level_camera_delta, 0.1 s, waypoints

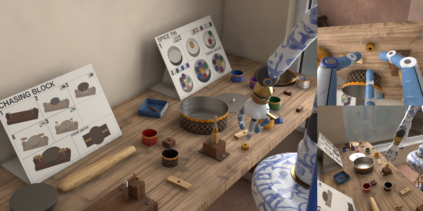R 315 853 1371, -11 97 22, -97 -6 -26, 42, tips 0 -29 146, 25 15 146, -25 14 147. Base. Camera 941, -1 48 88, 100 1 0

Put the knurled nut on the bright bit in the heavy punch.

R500520510490487493499t500500500i500499500m500500500 B500500500
